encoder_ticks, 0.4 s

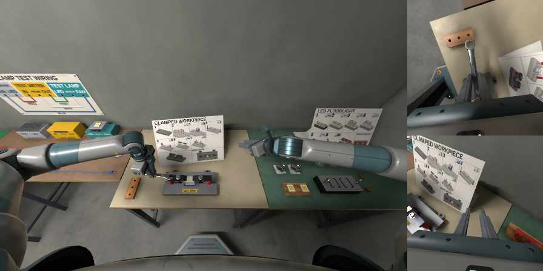R joints 64 62 -91 130 -152 49 57, 579 -212 227, 62 35 -70, 50 -87 0, 28. L joints 60 54 -86 123 -116 83 153, 458 264 133, 0 1 -100, 99 -13 0, 17. Torso joints 929. Base. Head 0 48. Camera 134 0 792, 67 0 -75, 0 -100 0
2778,2754,1013,3525,313,2603,2702,28,2731,2660,1074,3449,727,2997,3784,17,929,0,0,2048,2046,2594

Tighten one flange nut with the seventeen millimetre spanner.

2778,2755,1013,3525,313,2603,2702,28,2723,2646,1075,3449,717,3001,3817,0,929,0,0,2048,2046,2594
